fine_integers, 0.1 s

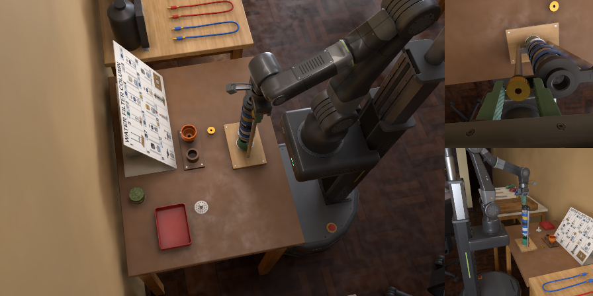R 310 -23 341, 0 0 -100, -4 -100 0, 38. Base. Camera 579 608 1499, -11 -42 -90, -98 19 3
31035,-2342,34133,31405,-701,31,3797,0,0,0

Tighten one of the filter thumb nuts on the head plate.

31062,-2276,34129,31408,-680,35,1997,-20,7,0
